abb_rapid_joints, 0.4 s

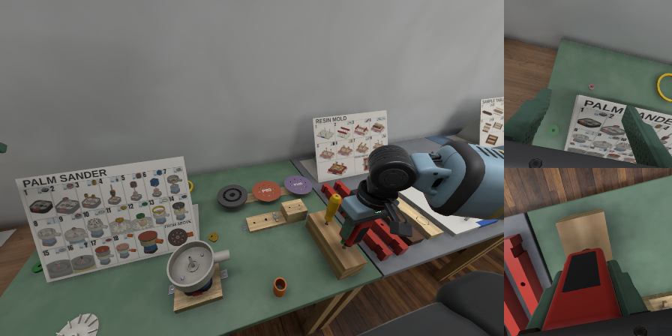R joints 118 79 -100 129 89 -87 51, 361 -358 153, 0 -1 -100, 1 100 -1, 42. L joints 137 55 -102 70 -88 71 15, 653 464 369, 56 0 -83, 0 -100 0, 78. Torso joints 455. Base. Head -16 36. Camera 168 -24 566, 77 -22 -59, -28 -96 0
T_ROB_R: MoveAbsJ [118.1,78.8,-100.5,129.0,89.0,-86.9,50.7], vmax, fine, tool0;
T_ROB_R: g_MoveTo 41.9;
T_ROB_L: MoveAbsJ [136.6,55.3,-101.7,70.0,-88.3,71.1,14.9], vmax, fine, tool0;
T_ROB_L: g_MoveTo 77.7;
Set_torso [455.0];
Set_base [0.0,0.0,0.0];
Set_head [-16.0,36.5];

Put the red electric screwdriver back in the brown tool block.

T_ROB_R: MoveAbsJ [118.0,78.7,-100.5,129.0,88.8,-86.8,50.7], vmax, fine, tool0;
T_ROB_R: g_MoveTo 57.9;
Set_base [0.0,0.1,0.0];
